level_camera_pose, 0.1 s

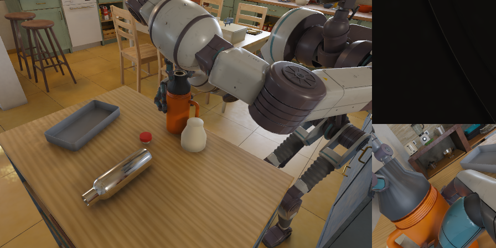R -5 468 759, 35 40 -85, -92 0 -38, 87, tips 22 8 154, 29 118 157, 6 113 155. L -1 336 751, 0 100 0, -77 0 -63, 48, tips 22 -21 153, 34 -89 155, 9 -90 155. Base. Camera 581, 3 60 80, 100 -5 0
R499617440535540415408500462087t500500500i500500500m500500500 L500584438500600500423500437048t500500500i500500500m500500500 B500500500

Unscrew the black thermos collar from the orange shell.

R499617440535540415408500462073t501536496i500490502m501485499 L500584438500600500434500425047t500501500i500505500
